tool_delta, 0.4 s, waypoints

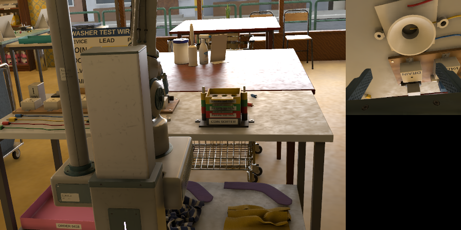R -110 429 1646, 11 89 45, -97 0 24, 110. Camera 560, -2 31 95, 100 6 0

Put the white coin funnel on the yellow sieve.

R523519530494501489500
